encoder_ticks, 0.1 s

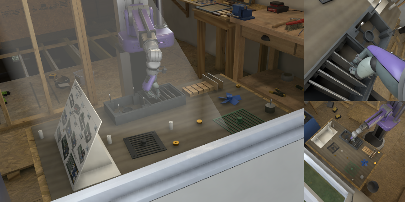R joints 6 81 69 -10 -79 76, 603 -62 55, -9 44 -89, 15 -88 -45, 0, tips 15 39 122, 23 53 121, 7 53 123, -8 29 64, -17 31 56. Torso joints 691. Base. Camera 2099 -446 870, -85 20 -48, 27 96 -7
2114,2969,69,1930,1150,2909,0,15,39,122,23,53,121,7,53,123,-8,29,64,-17,31,56,691,0,0,2048

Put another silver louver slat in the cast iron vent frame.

2115,2971,69,1930,1149,2908,0,15,38,122,23,54,121,7,54,123,-8,29,63,-18,31,56,691,0,0,2048
